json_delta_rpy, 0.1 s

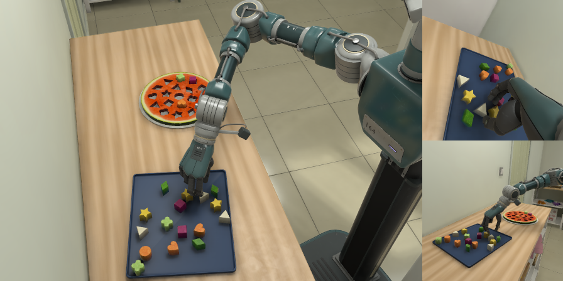R 487 -205 67, 0 0 -100, 79 61 0, 31, tips 15 24 124, 24 70 126, 7 70 125, -10 40 66, -21 39 59. Base. Camera 803 465 1067, -31 -60 -74, -89 46 0

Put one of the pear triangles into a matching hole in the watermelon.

{"arm": {"position": {"x": -0.2, "y": 0.2, "z": -1.2}}}
